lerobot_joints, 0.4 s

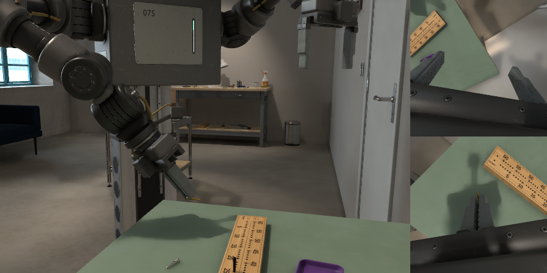R joints 89 39 -123 106 -20 -6 -131, 532 -143 68, 23 57 -79, 94 6 32, 4. L joints 116 8 -112 69 -83 30 147, 606 136 318, 0 0 -100, 0 100 0, 110. Torso joints 779. Camera 1161 -455 296, -86 48 -17, 49 87 0
{"right_j1.pos": 88.9, "right_j2.pos": 39.5, "right_j3.pos": -123.0, "right_j4.pos": 106.3, "right_j5.pos": -19.6, "right_j6.pos": -5.6, "right_j7.pos": -130.6, "right_grip.pos": 4, "left_j1.pos": 116.1, "left_j2.pos": 8.4, "left_j3.pos": -111.8, "left_j4.pos": 68.9, "left_j5.pos": -83.4, "left_j6.pos": 30.3, "left_j7.pos": 147.3, "left_grip.pos": 100, "t1.pos": 778.6}

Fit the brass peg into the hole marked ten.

{"right_j1.pos": 95.6, "right_j2.pos": 27.2, "right_j3.pos": -125.6, "right_j4.pos": 106.7, "right_j5.pos": -30.8, "right_j6.pos": -21.7, "right_j7.pos": -138.3, "right_grip.pos": 0, "left_j1.pos": 115.9, "left_j2.pos": 8.5, "left_j3.pos": -111.7, "left_j4.pos": 69.2, "left_j5.pos": -83.3, "left_j6.pos": 30.0, "left_j7.pos": 147.5, "left_grip.pos": 100, "t1.pos": 781.0}
